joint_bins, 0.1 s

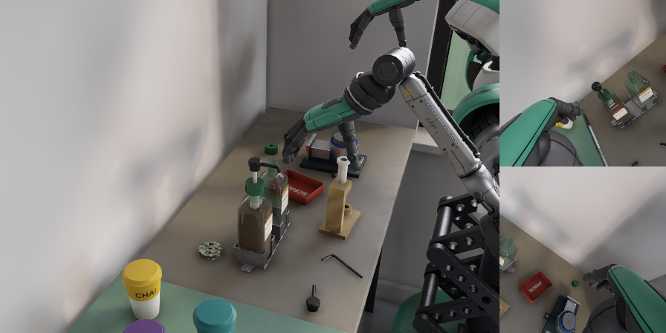R joints 151 16 -80 101 104 -100 88, 359 64 400, 0 0 -100, 100 0 0, 96, tips 15 -12 123, 21 106 124, 4 106 125, -13 107 122, -28 104 102. L joints -47 74 105 114 95 -98 9, 362 473 317, 0 0 -100, -100 0 0, 96, tips 15 12 123, 21 -106 124, 4 -106 125, -13 -107 122, -28 -104 102. Torso joints 169. Base. Camera 137 1335 818, 34 -79 -51, -92 -39 0

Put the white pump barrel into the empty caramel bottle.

128 128 128 128 128 128 128 255 128 128 128 128 128 128 128 128 128 128 128 128 128 128 128 128 128 128 128 128 128 128 255 128 128 128 128 128 128 128 128 128 128 128 128 128 128 128 128 126 145 130
